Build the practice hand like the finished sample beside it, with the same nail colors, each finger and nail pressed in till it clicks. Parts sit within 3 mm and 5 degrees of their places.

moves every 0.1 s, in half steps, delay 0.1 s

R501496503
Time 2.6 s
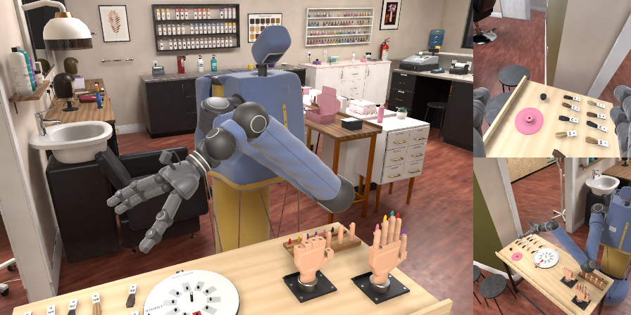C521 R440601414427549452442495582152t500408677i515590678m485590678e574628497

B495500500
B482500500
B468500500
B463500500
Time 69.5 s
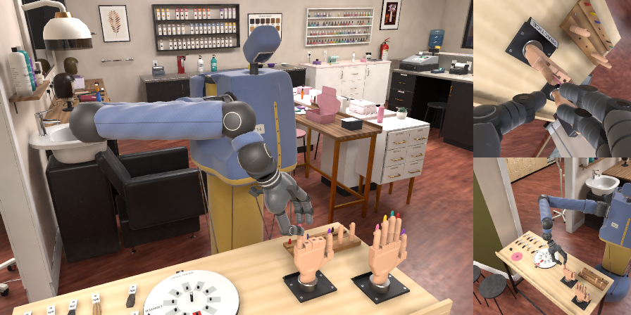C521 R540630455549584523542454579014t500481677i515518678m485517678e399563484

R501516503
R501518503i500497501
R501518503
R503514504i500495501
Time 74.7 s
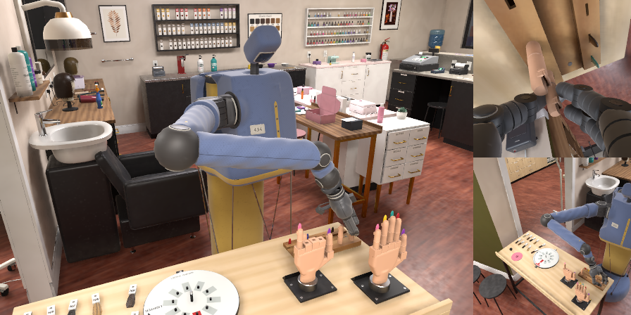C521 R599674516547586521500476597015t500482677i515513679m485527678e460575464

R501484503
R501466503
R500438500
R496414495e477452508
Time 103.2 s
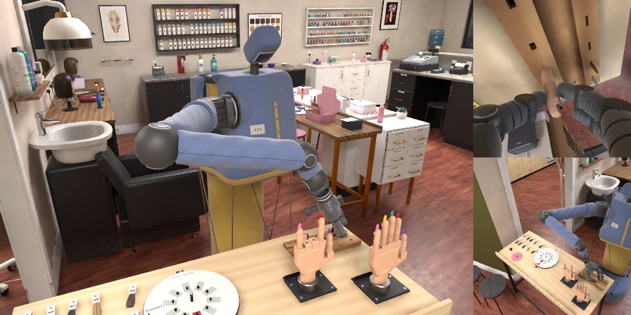C521 R588673511546586521499476597021t500483677i515515678m485539678e447574465

R501476503t500506499i500490497
R499456502t500508498i500490496
R497432501t500509496
R490414497500502500500e477454513
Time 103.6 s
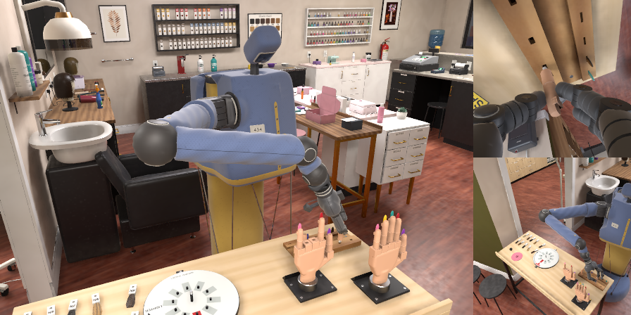C521 R587667511546586521500476597020t500483678i515513679m485539678e446572466

R481402492e464448517
R467402485500502500500e447452522
R452410476499504502500e430462524
R441420466501506503500e420470527
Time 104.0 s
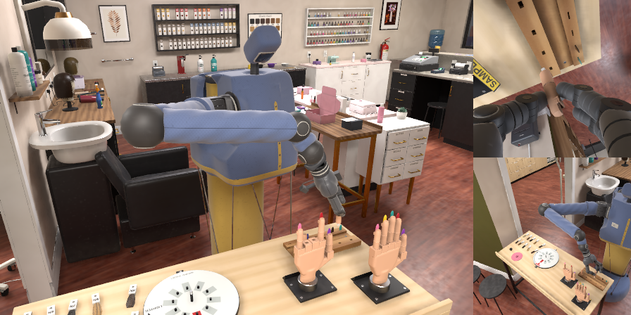C521 R582648508547586520501477597020t500484677i515514679m485539678e438561469

R433428455501506503500e413480530
R434436446502506501500e414488533
R437442441502506501500e421492532
R441448432501506503500e432494529
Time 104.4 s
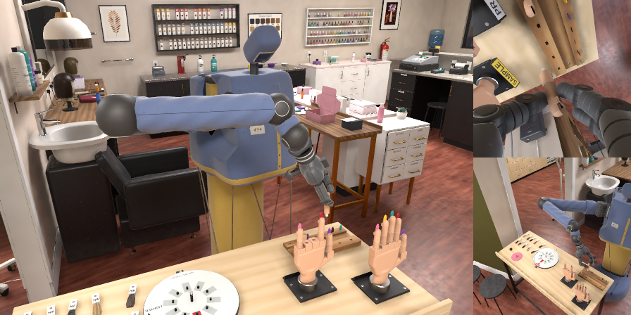C521 R568633498547586519506476597020t500484677i515514679m485539678e421556475

R443452424501506503500e440498527
R446458419501506503500e448500524
R451464414499506502500e459500521
R456472413499506502500e469504515
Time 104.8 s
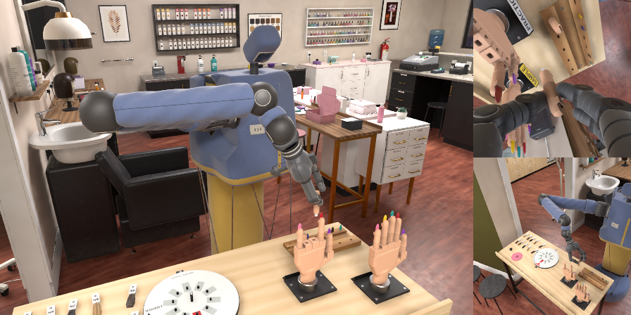C521 R557625484547586518510475596020t500484677i515514679m485539678e409555481

R459480412499506502500e478504511
R467500423499506502500e486510506
R477532446e490516501
R488550471499502502500
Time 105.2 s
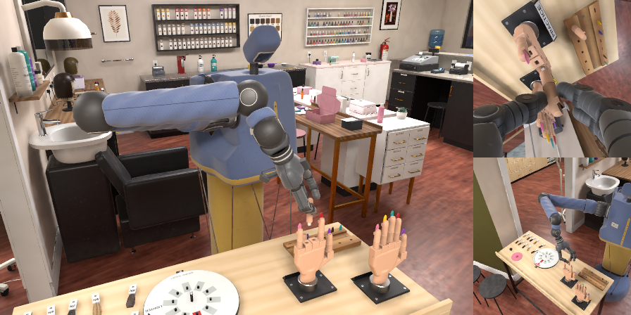C521 R548622464547587516514475596020t500484677i515514679m485539678e403555484

R495550488
R498536499
R500516504
hold
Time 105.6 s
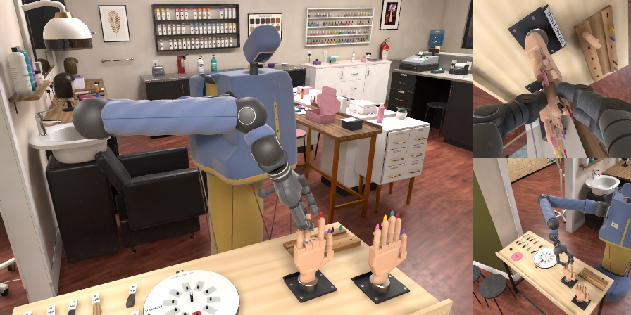C521 R547632461547587516515475596020t500484677i515514679m485539678e403559483

hold
hold
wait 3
R503496504
hold
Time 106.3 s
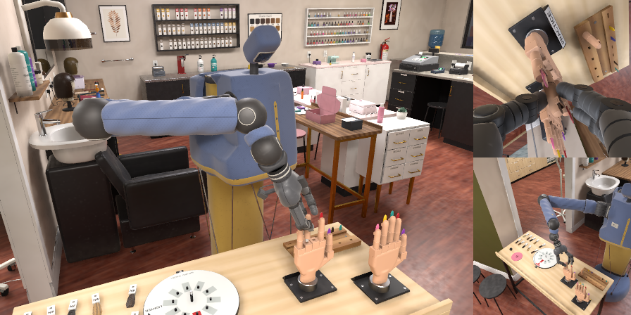C521 R547632461547587515515475596020t500484677i515514679m485539678e403560483

hold
hold
R500500500504500500500
R501502498508500502500
